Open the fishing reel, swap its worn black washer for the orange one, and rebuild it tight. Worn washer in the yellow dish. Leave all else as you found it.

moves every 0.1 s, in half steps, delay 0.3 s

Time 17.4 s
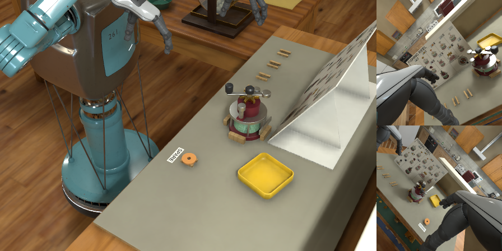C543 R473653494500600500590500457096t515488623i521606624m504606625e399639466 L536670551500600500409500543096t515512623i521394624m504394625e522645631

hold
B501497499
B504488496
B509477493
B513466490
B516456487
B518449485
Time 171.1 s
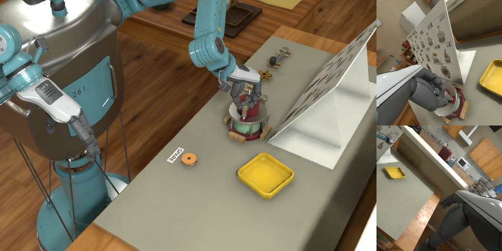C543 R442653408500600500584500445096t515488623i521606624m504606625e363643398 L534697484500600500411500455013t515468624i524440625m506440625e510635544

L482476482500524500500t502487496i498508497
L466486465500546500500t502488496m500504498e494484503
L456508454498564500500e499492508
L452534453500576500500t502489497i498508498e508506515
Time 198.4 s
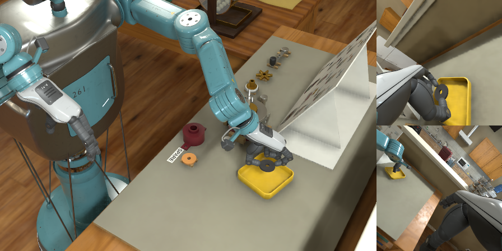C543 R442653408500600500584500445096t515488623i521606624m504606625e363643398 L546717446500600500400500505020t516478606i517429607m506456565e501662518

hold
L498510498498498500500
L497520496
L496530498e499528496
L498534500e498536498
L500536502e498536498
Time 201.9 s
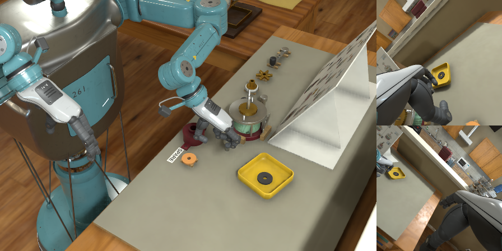C543 R442653408500600500584500445096t515488623i521606624m504606625e363643398 L509709458501600499408501540028t516483607i516423607m506457574e514661537

L490542503e503522506
L498518502500504500500
hold
hold
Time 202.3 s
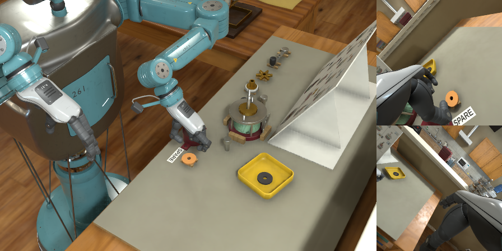C543 R442653408500600500584500445096t515488623i521606624m504606625e363643398 L497718463500600500416500554028t516483607i516423607m506457574e515667539

L500500500
hold
hold
L500512500
L500524498
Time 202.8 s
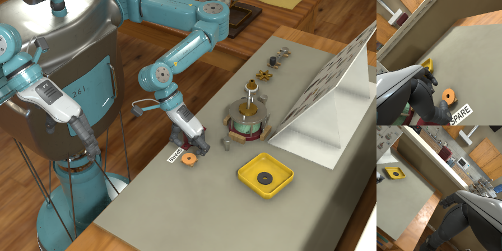C543 R442653408500600500584500445096t515488623i521606624m504606625e363643398 L497719463500600500416500555028t516483607i516423607m506457574e515667539

L500534498
L500536500
L500528500
L500516500
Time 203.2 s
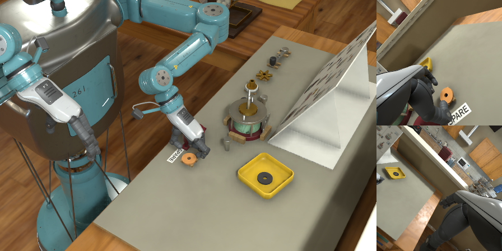C543 R442653408500600500584500445096t515488623i521606624m504606625e363643398 L497723462500600500416500555028t516483607i516423607m506457574e514669539

L500508500
hold
hold
hold
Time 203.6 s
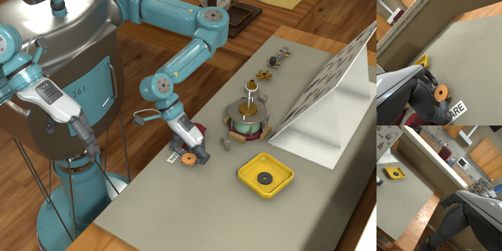C543 R442653408500600500584500445096t515488623i521606624m504606625e363643398 L497728462500600500416500555028t516483607i516423607m506457574e514672539

hold
Lt500495500i500505500
hold
Li501505500
Lt501497500i501505500
Li501505500
Lt500502500i500501500
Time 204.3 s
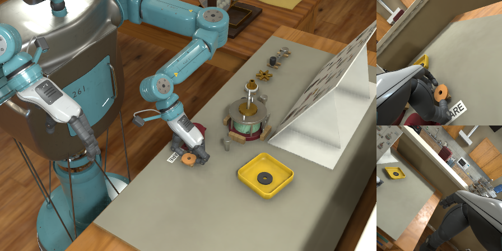C543 R442653408500600500584500445096t515488623i521606624m504606625e363643398 L497728462500600500416500555022t516479607i517427607m506457574e514672539

Lt500499499i500502499m500500498
Lm500500497
Lt500496499i500504499m500500497
Lm500500497
L500498500m500500497
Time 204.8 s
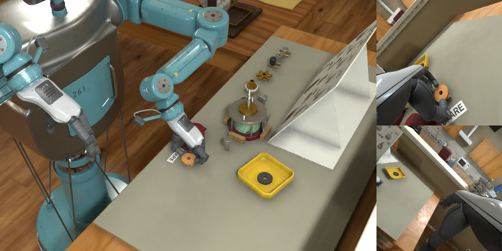C543 R442653408500600500584500445096t515488623i521606624m504606625e363643398 L497728462500600500416500555021t517479607i517430607m506457572e514672539

L500488500m500500497
L500472500m500500497
L500452500e504468502
L500436502m500500497e504460502
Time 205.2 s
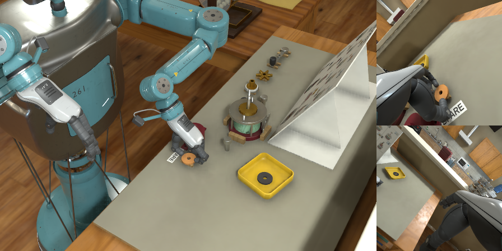C543 R442653408500600500584500445096t515488623i521606624m504606625e363643398 L497727462500600500416500555021t517479607i517430608m506457568e514671539

L505418505500498502500e501452504
L511406507500496502500
L520400515500494500500
L529406522502492500500
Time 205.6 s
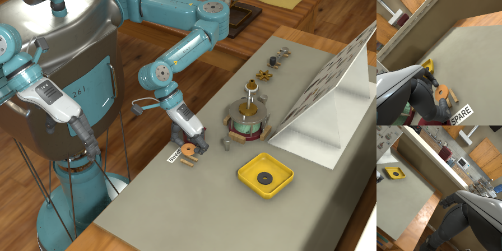C543 R442653408500600500584500445096t515488623i521606624m504606625e363643398 L497714463500600500416500554021t517478607i517429608m506456565e515664539

L548420534502490500500
L563438546500490500500
L573462556500490500500e517482571
L579484561500490500500e515490574
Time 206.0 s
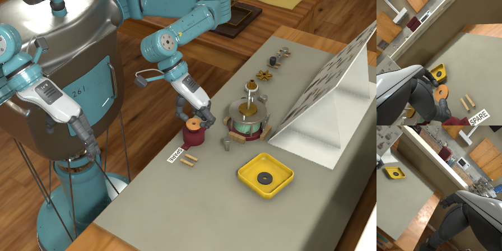C543 R441653408500600500584500445096t515488623i521606624m504606625e363643398 L504694468499600500413500550021t517478607i517429608m506457565e516654545

L581496563502490500500e514504578
L583498563500490498500e510510576
L585500561500490498500
L579502559500490500500
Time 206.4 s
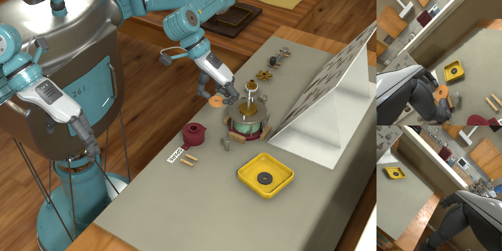C543 R442653408500600500584500445096t515488623i521606624m504606625e363643398 L520689480499600500410499543021t517478607i517429608m506457565e519652561

L562510548500492500500
L542516534500494498500
L522512517
hold
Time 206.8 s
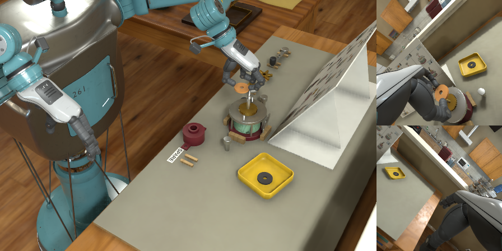C543 R442653408500600500584500445096t515488623i521606624m504606625e363643398 L536690493499600499407500537021t517478607i517429608m506457565e520655574

hold
hold
hold
hold
hold
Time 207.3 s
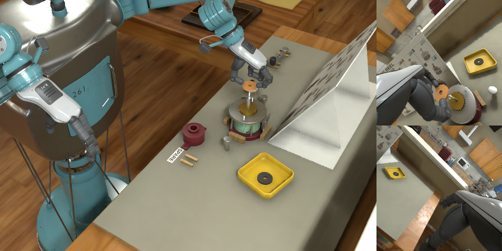C543 R442653408500600500584500445096t515488623i521606624m504606625e363643398 L538691495500600500407500536021t517478607i517429608m506457565e520656576

hold
L500504500500500502500
L500508498
L500512500
L500516500
L500522500
L500526500
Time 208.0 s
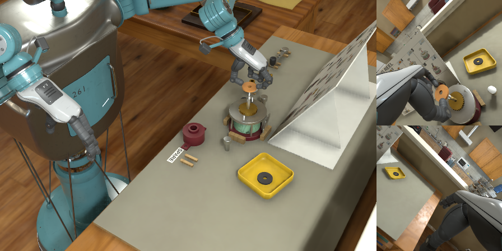C543 R442653408500600500584500445096t515488623i521606624m504606625e363643398 L538693495500600500407500536021t517478607i517429608m506457565e520657576

L500526500
L500528500
L500530500e500506502
L500530500
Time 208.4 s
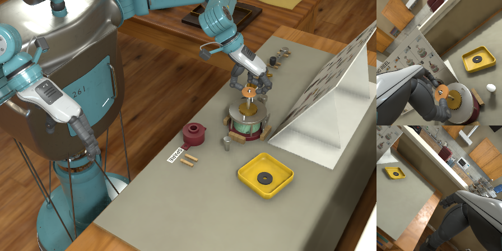C543 R442653408500600500584500445096t515488623i521606624m504606625e363643398 L538698495499600500407500536021t517478607i517429608m506457565e520660576

L500526500
L500526500
L500528500
L500528500
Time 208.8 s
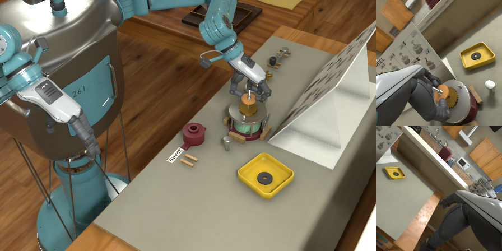C543 R442653408500600500584500445096t515488623i521606624m504606625e363643398 L538704495500600500407500536020t516478607i517429608m506457565e520661577

L500522500
L500514500
L500506500
hold
